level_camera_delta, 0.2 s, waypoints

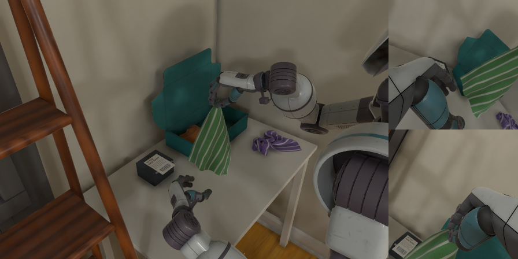R 70 595 988, -44 86 25, -75 -50 44, 0, tips 22 51 151, 30 70 154, 6 69 153. L 2 835 815, 59 41 69, 76 0 -65, 60, tips 21 -18 153, 30 -98 155, 5 -98 155. Base. Camera 999, -1 58 81, 100 1 0

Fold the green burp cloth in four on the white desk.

R500500500t502517493i499485494m501496498 L500500500500500500501t500500500i500500500m500500500 B500500500
